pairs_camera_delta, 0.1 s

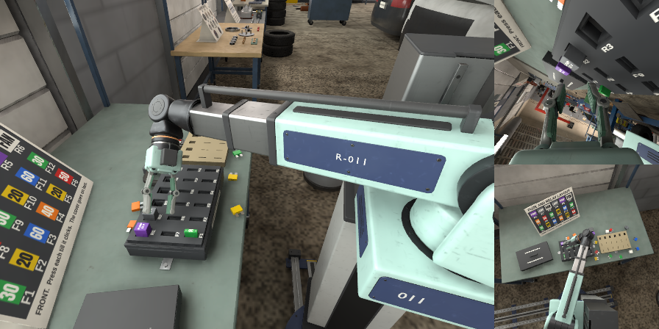R -198 97 566, -3 98 -20, 82 14 56, 39. Base. Camera 537, 0 -79 -62

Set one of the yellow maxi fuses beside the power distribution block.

position x=+34 y=-10 z=+15 rotation rx=+7.5 ry=-34.7 rz=+3.1 | base forward=+0 left=+0 turn_left=+0.0
